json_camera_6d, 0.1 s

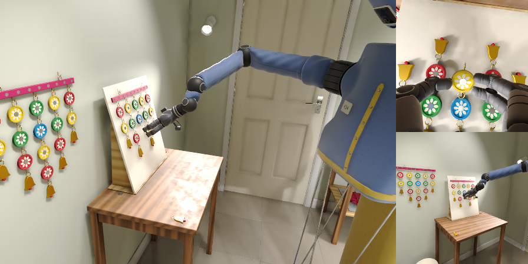R -255 -12 1336, -81 46 37, -21 36 -91, 39, tips 0 -31 159, 15 31 161, -15 31 160. Base. Camera 720, 6 -94 -35
{"arm": {"position": [-0.255, -0.012, 1.336], "rotation": [0.547, 0.815, 0.191, -0.213, 0.355, -0.910], "gripper": 0.039, "thumb": [0.000, -0.031, 0.159], "index": [0.015, 0.031, 0.161], "middle": [-0.015, 0.031, 0.160]}, "base": [0.000, 0.000, 0.000]}

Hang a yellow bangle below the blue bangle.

{"arm": {"position": [-0.263, -0.011, 1.338], "rotation": [0.542, 0.814, 0.209, -0.209, 0.371, -0.905], "gripper": 0.024, "thumb": [0.000, -0.020, 0.154], "index": [0.015, 0.022, 0.157], "middle": [-0.015, 0.023, 0.157]}, "base": [0.000, 0.000, 0.000]}
